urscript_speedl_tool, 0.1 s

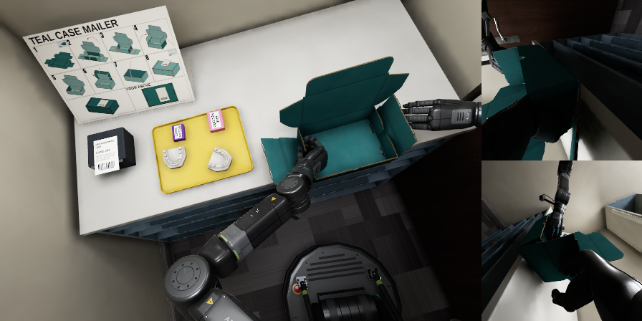R 401 749 356, -41 79 45, -91 -35 -21, 36, tips 16 25 123, 21 74 125, 4 77 125, -12 80 122, -27 82 109. L 109 816 310, -26 56 79, -96 -14 -23, 0, tips 15 -39 124, 21 -53 125, 4 -51 124, -12 -49 121, -28 -51 109. Base. Camera 1704, -10 94 32, 99 10 0

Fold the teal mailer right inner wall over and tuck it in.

speedl(in_tool([-0.031, 0.159, -0.009, 0.35, 0.13, -0.20]), a=5) # right
rq_move(128) # right
set_thumb([0.001, 0.010, 0.002]) # right
set_index([0.000, 0.000, 0.000]) # right
set_middle([0.010, -0.004, 0.004]) # right
set_ring([0.000, 0.000, 0.000]) # right
set_little([0.000, -0.018, 0.000]) # right
speedl(in_tool([0.000, 0.000, 0.000, 0.00, 0.00, 0.00]), a=5) # left
rq_move(255) # left
set_thumb([0.000, 0.000, 0.000]) # left
set_index([0.000, 0.000, 0.000]) # left
set_middle([0.000, 0.000, 0.000]) # left
set_ring([0.000, 0.000, 0.000]) # left
set_little([0.000, 0.000, 0.000]) # left
set_base([0.000, 0.000, 0.00])
